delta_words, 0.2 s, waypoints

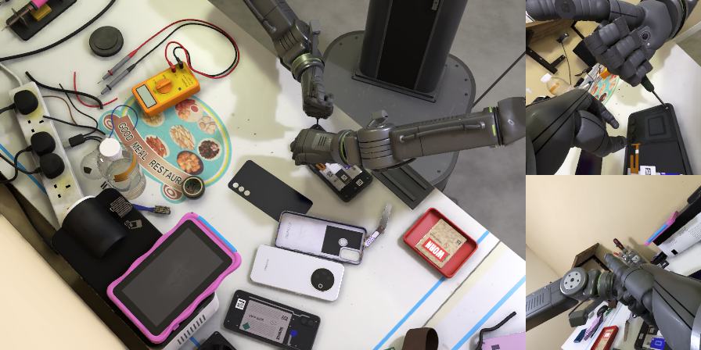R 113 1251 656, 81 -9 -57, -58 -16 -80, 0, tips 59 78 67, 19 36 49, 5 34 43, -10 33 39, -23 30 41. L 44 1342 611, -19 98 7, 92 21 -33, 6, tips 12 -26 105, 13 -52 105, 5 -37 62, -8 -34 56, -18 -33 50. Base. Camera 1380, -3 92 39, 100 3 0

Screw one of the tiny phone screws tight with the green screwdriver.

R left 17 near 17 cw 26 tipright 1t495503500i499501498m499503500r500502500l500501499 L right 0 tipaway 0 open 1t500500499i500499500m500500501r500500501l500500500 B500500500
